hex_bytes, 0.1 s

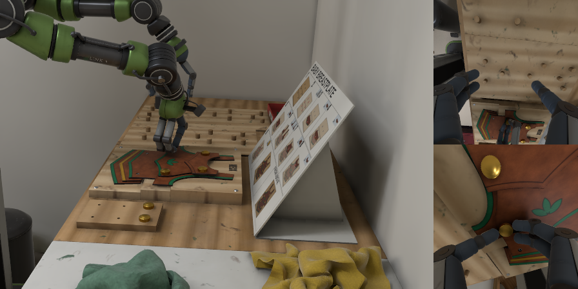R -91 443 1193, 0 100 -1, -35 -1 -94, 21, tips 0 -19 128, 12 18 130, -12 19 130. L -116 349 1423, -1 100 -1, 100 1 -3, 89, tips 0 53 145, 12 -52 147, -12 -53 146. Base. Camera 453, 1 33 94, 100 -4 0

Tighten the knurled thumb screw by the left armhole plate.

8008008007FD80554BD0C8008008008008008008008008008008008008008008004B6800800800800800800800800800800800800
